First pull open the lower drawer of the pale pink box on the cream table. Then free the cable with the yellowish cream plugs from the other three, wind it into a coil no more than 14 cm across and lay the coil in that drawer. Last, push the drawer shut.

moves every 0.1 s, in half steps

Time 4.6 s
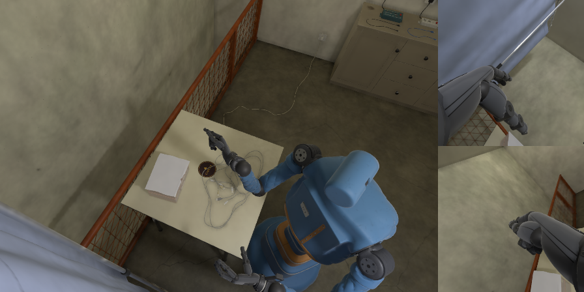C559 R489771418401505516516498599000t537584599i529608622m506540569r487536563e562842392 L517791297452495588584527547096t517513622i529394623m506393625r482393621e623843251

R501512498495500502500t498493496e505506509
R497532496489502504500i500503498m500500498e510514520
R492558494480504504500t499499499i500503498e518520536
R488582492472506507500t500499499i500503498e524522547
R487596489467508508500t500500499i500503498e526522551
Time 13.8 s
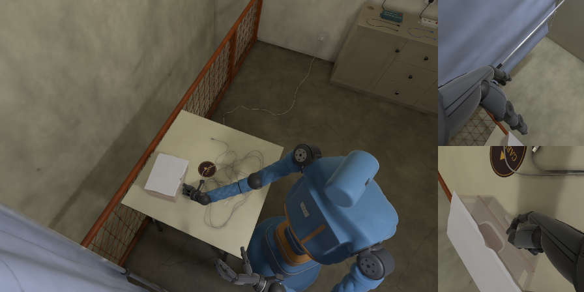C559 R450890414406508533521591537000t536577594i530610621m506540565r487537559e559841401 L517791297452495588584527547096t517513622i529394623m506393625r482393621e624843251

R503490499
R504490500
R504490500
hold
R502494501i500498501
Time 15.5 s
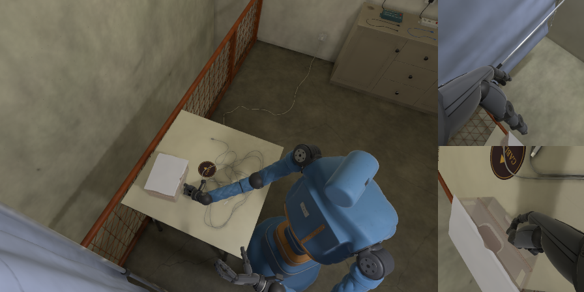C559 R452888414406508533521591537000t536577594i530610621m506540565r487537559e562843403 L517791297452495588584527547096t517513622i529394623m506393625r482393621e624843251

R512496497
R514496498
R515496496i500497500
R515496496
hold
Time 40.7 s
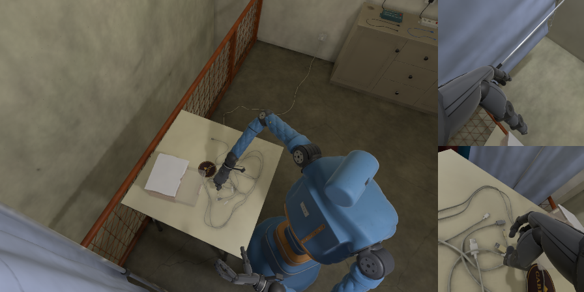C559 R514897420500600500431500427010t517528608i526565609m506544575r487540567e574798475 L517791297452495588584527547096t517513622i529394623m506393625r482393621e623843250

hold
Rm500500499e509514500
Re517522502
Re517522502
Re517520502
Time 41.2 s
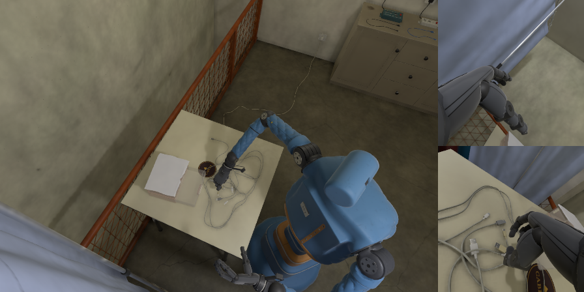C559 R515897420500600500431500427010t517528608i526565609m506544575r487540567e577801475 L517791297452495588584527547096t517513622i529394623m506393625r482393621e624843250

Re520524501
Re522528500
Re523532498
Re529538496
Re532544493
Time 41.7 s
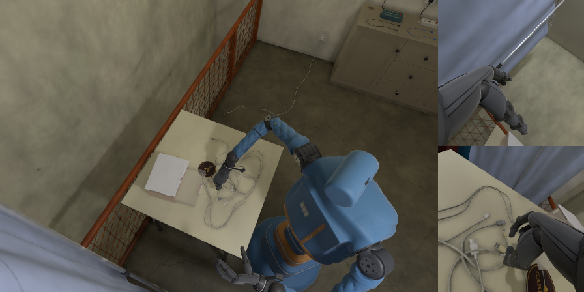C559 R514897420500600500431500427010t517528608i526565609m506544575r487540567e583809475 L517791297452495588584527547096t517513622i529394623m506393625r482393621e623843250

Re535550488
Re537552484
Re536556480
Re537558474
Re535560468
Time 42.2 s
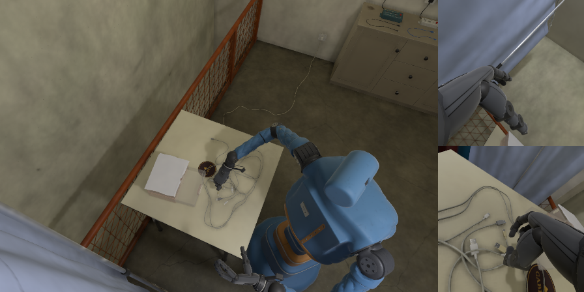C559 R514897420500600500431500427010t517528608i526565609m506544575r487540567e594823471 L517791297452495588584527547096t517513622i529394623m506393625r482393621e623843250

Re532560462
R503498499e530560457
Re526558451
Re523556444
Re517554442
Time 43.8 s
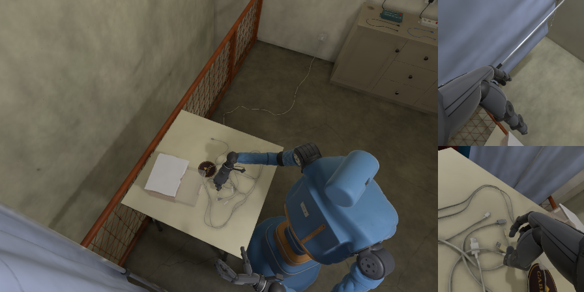C559 R514899420500600500431500427010t517528608i526565609m506544575r487540567e605851440 L517791297452495588584527547096t517513622i529394623m506393625r482393621e623843250

R500528496
R501522498e496506485
R503518499
R503516499
R503516499
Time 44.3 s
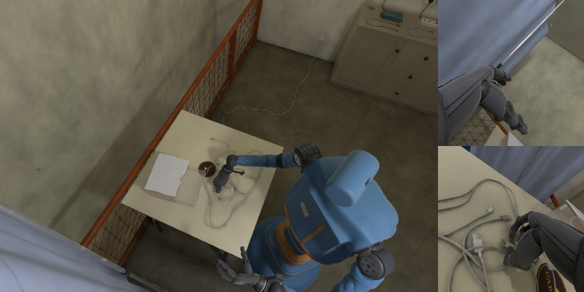C559 R514906419500600500431500427010t517528608i526565609m506544575r487540567e604852438 L517791297452495588584527547096t517513622i529394623m506393625r482393621e623843250

R503514499
hold
hold
hold
Rt500499500
Rt500502500i500497500
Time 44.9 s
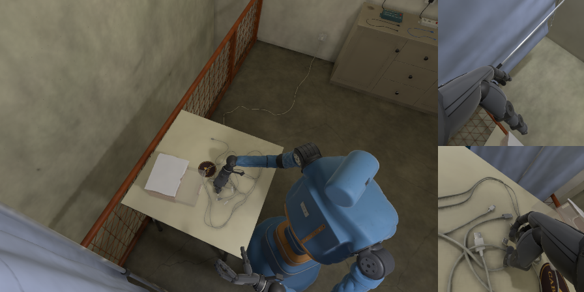C559 R514907419500600500431500427010t517528608i526565609m506544575r487540567e604852437 L517791297452495588584527547096t517513622i529394623m506393625r482393621e623843250

Rt500504500i499495500
Ri499495500
Rt500503500i499495500
Ri499495500
Rt500498499i500498499
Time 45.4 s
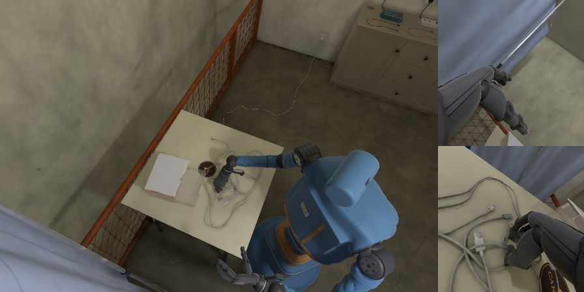C559 R514907419500600500431500427003t517531608i525558610m506544575r487540567e604852437 L517791297452495588584527547096t517513622i529394624m506393625r482393621e623843250

Rt501502499i500496498m500500499r500500499
R502500501t501504498i500495497m500500497r500500497
hold
Rm500500497r500500497
Rm500500497r500500497
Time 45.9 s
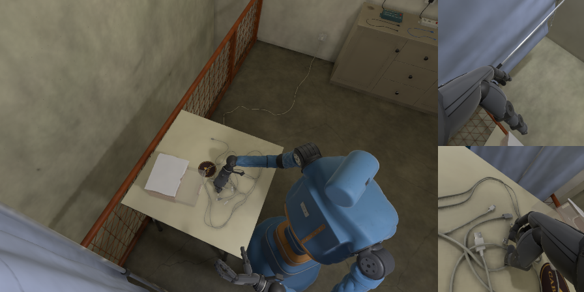C559 R514907419500600500431500427003t517531607i525557609m506544571r487540563e604852437 L517791297452495588584527547096t517513622i529394624m506393625r482393621e623843250

Rm500500497r500500497
Rm500500497r500500497
hold
R500492500m500500497r500501498
R500486500
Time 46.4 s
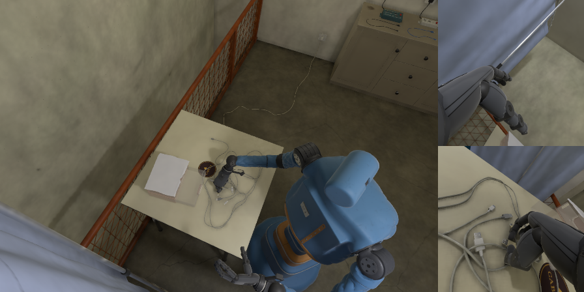C559 R514907419500600500431500427003t517531607i525557609m506544566r487541559e604852437 L517791297452495588584527547096t517513622i529394623m506393625r482393621e623843250

R502482501
R503480499
R501476498
R502474501
R502468501
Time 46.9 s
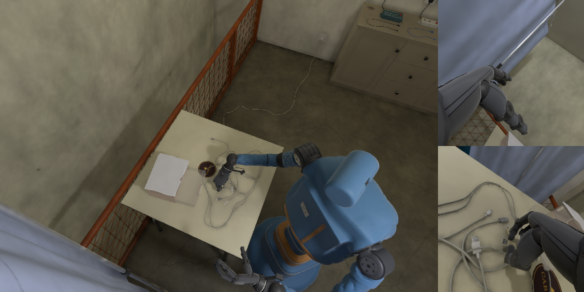C559 R514901419500600500431500427003t517531607i525557609m506544566r487541559e604852439 L517791297452495588584527547096t517513622i529394623m506393625r482393621e623843250

R502462501
R503456499
R503452499
R501448498
R500444500
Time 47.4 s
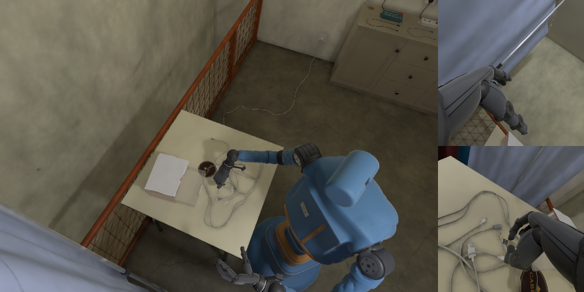C559 R514889419500600500431500427003t517531607i525557609m506544566r487541559e604850442 L517791297452495588584527547096t517513622i529394623m506393625r482393621e623843250

R500440500e488496507
R502444501
R503464499
hold
hold
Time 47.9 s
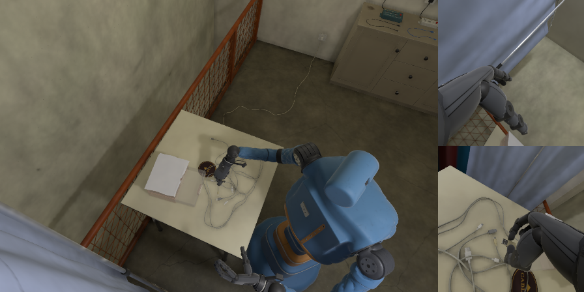C559 R514880419500600500431500427003t517531607i525557609m506544566r487541559e602849444 L517791297452495588584527547096t517513622i529394623m506393625r482393621e623843250

hold
hold
R498484499494506499500t501505498i500495498r500501500
R493466496486512497500t501508497i499493496m500501500
R489448495480518495500t501509496i499491495m500501499r500501499
R486434493474522494500t501510496
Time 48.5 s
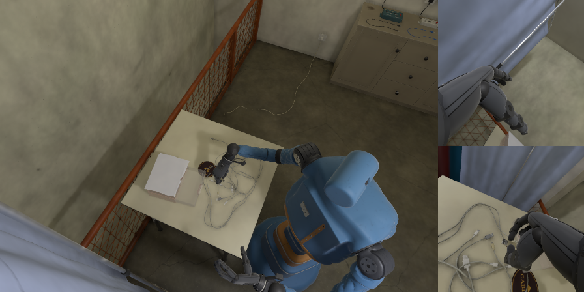C559 R512874419502600491425495433003t517531607i525557609m506545565r487542558e600849443 L517791297452495588584527547096t517513622i529394623m506393625r482393621e623843250

R482426491470526494500m500500498r500501498
R482422491468528493500
R482422491468528493500e470504479
R482422491468528493500
R482422491468528493500
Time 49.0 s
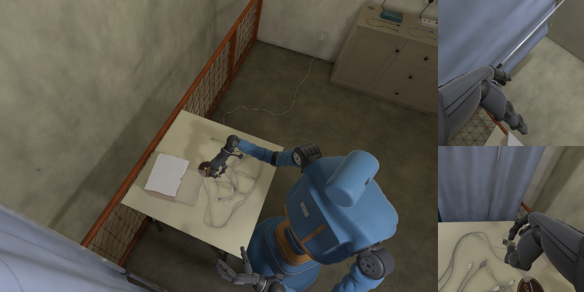C559 R507853415502592461411484458003t517531608i525557609m506545563r486543556e593850439 L517791297452495588584527547096t517513622i529394624m506393625r482393621e623843250

R484422492468528493500
R484422492468528493500
R483422489468528493500
R484422488468528493500e468500471
R485422490468530493500e467500468
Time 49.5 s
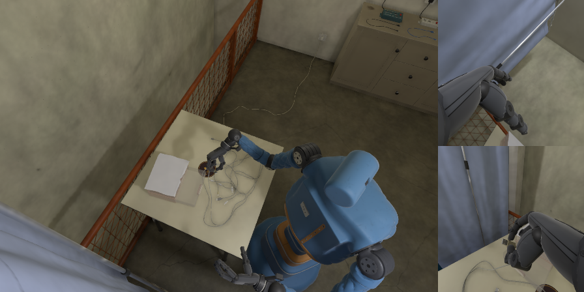C559 R501832412494576435402482489003t517531608i525557609m506545563r486543556e585850433 L517791297452495588584527547096t517513622i529394623m506393625r482393621e623843250

R485422490470530494500
R486424489468528493500
R487424489467528495500
R489420490469526496500
R492410489472520498500
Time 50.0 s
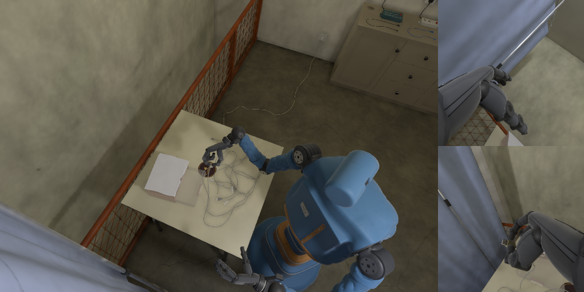C559 R497813409479557420402489517003t517531608i525557609m506545563r486543556e576848426 L517791297452495588584527547096t517513622i529394623m506393625r482393621e623843250

R493400488473512500500
R497392488476504504500e433462492
R502386487479498506500e429454494
R504384487481498506500e431446500
R506384487479498506500e445444517
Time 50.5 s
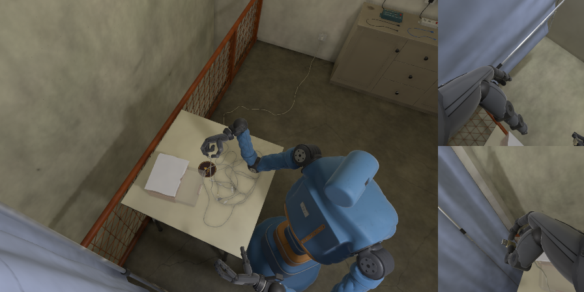C559 R495781405473536410404492526003t517531608i525557609m506545563r486543556e559837425 L517791297452495588584527547096t517513622i529394623m506393625r482393621e623843251

R506384487479498506500e452442530
R506384487479498506500
R504384487479498507500
R504384487480498508500
R504384487481498506500
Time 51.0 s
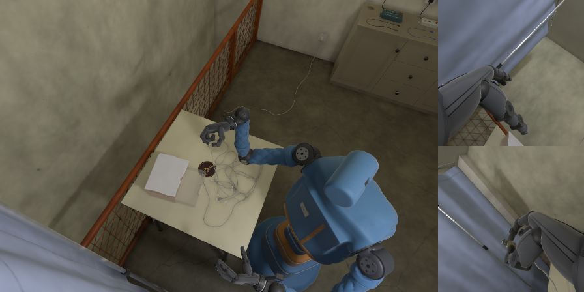C559 R496749402474517405404492525003t517531608i525557609m506545563r486543556e545820429 L517791297452495588584527547096t517513622i529394623m506393625r482393621e623843251

R506384487479498506500
R506384487479498507500
R505384485479498507500e465424476
R505384485479500507500e468422473
R507386486479500506500e474422476
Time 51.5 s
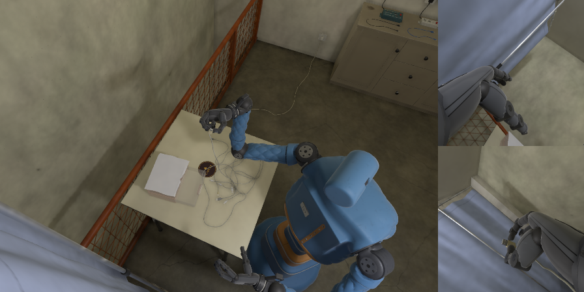C559 R496717398475497403404492525003t517531608i525557609m506545563r486543556e535798425 L517791297452495588584527547096t517513622i529394624m506393625r482393621e624843251

R506394487481498506500
R505404489484498506500
R504430491487500505500
R504454495490500502500
R504476497495500502500
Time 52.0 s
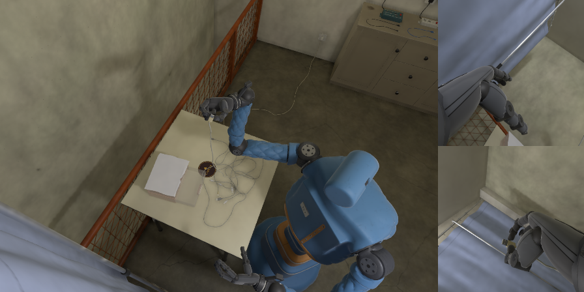C559 R497695396477483404403492525003t517531608i525557609m506545563r486543556e531783421 L517791297452495588584527547096t517513622i529394623m506393625r482393621e624843251

hold
hold
hold
Rt502511496
hold
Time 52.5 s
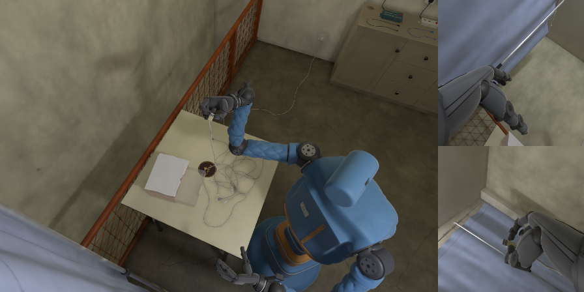C559 R497695396477482404404491525003t517531608i525557609m506545563r486543556e531782421 L517791297452495588584527547096t517513622i529394623m506393625r482393621e624843251

R505498498
R507498499
hold
hold
hold
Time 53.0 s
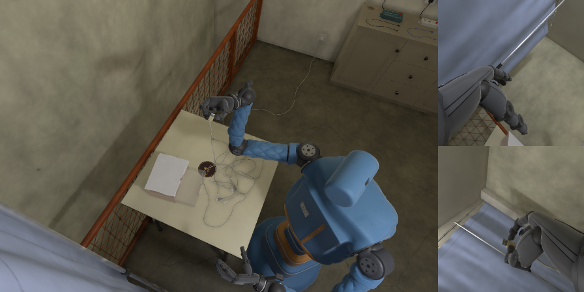C559 R497695396477482404404491525003t517531608i525557609m506545563r486543556e531783421 L517791297452495588584527547096t517513622i529394623m506393625r482393621e624843251

hold
hold
hold
hold
hold
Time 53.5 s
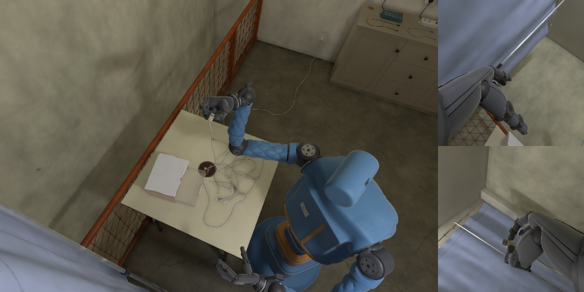C559 R497695396477482404404491525003t517531608i525557609m506545563r486543556e531783421 L517791297452495588584527547096t517513622i529394624m506393625r482393621e624843251

hold
hold
hold
R510480498497502501500
R518458495494502504500
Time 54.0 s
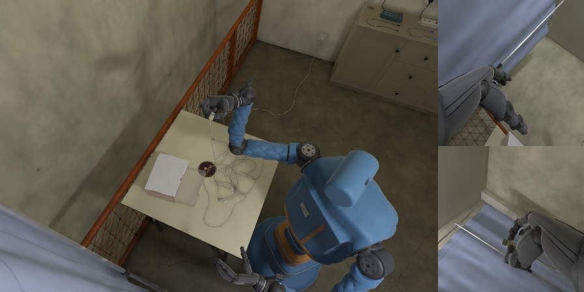C559 R498692396476481405404491526003t517531608i525557609m506545563r486543556e531782421 L517791297452495588584527547096t517513622i529394623m506393625r482393621e624843250

R526434493488504505500
R533418492485506508500
R538406490482508509500
R538400490480508508500
R538398490481508511500t503511494i499491495
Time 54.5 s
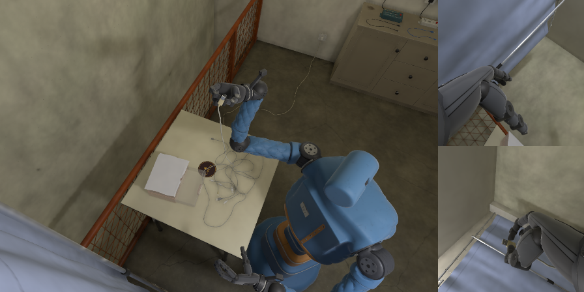C559 R506668394473465410406489533003t517531608i525557609m506545563r486543556e531766416 L517791297452495588584527547096t517513622i529394623m506393625r482393621e624843251

R540400491481506511500
R540400491480506510500
R538398490480508508500
R538398490480508508500
R540400491480508510500
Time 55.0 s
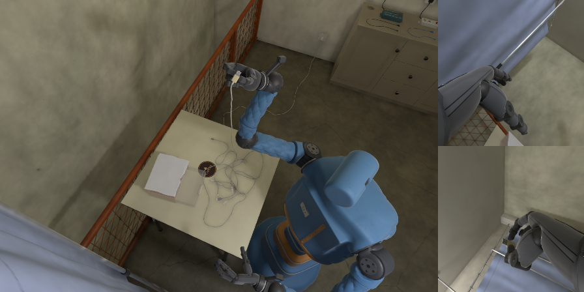C559 R515640392471447420410487541002t517532608i525557609m506545563r486543556e536747409 L517791297452495588584527547096t517513622i529394623m506393625r482393621e624843251

R538400490481508511500
R538400490481508511500
R538400490480508508500
R538402490480508508500
R536408491480506508500e550440484
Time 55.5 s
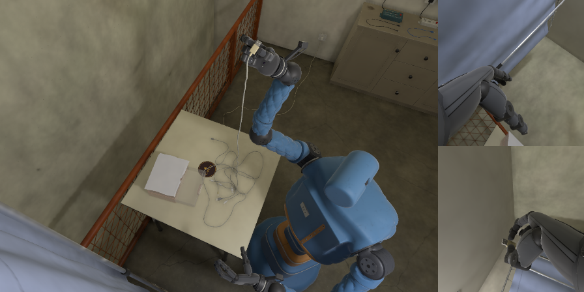C559 R525613389471432432414488549002t517532608i525557610m506545563r486543556e548727401 L517791297452495588584527547096t517513622i529394624m506393625r482393621e624843251

R531418491483506507500e550446502
R524438496488504507500e540460504
R515460501491504505500e528476498
R506482501
hold
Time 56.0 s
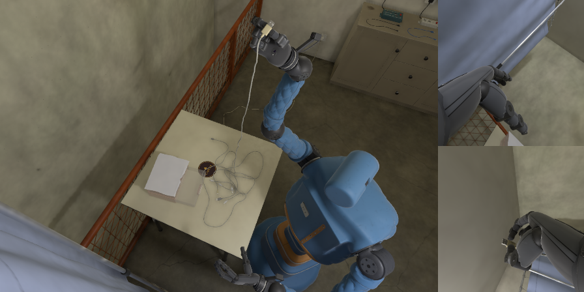C559 R529601389472426439416488553002t517532608i525557610m506545563r486543556e558717401 L517791297452495588584527547096t517513622i529394623m506393625r482393621e623843250

R504498502
Rt502510496i499490494
hold
hold
hold
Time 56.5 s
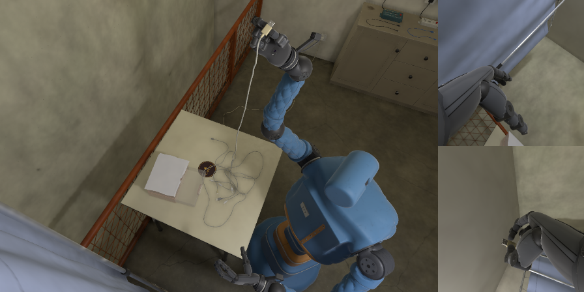C559 R529601389472426439416489553002t517532608i525557610m506545563r486543556e558717401 L517791297452495588584527547096t517513622i529394623m506393625r482393621e623843250

hold
hold
hold
hold
R504496502
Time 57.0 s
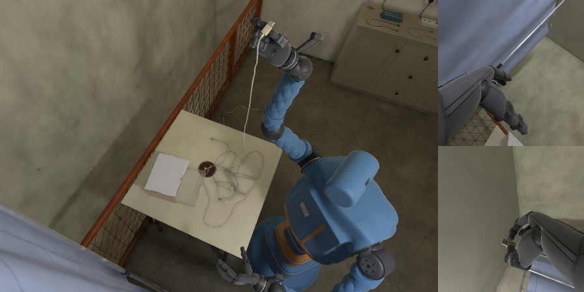C559 R529601389472426439416489553002t517532608i525557610m506545563r486543556e558717401 L517791297452495588584527547096t517513622i529394623m506393625r482393621e623843251

R505492503 L504492502
R506484501e501488489 L504482502e499486502
R506476501e500480482 L504474502e502474501
R507468499e501472485 L504468500e502466501
R504462500e503468490 L503464499e502462501
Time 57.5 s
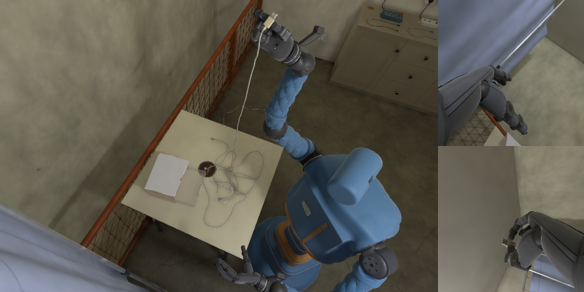C559 R530596389472426439416488553002t517532608i525557610m506545563r486543556e559712399 L517785297452495588584527547096t517513622i529394623m506393625r482393621e624839251

R504456502e504460491 L502456501e500456500
R504452502e509456491 L504450502e497454501
R503444499e517450493 L504444502e494454504
R504446500e514452494 L503446499e495454502
R504454500e505458494 L503454499e500454500
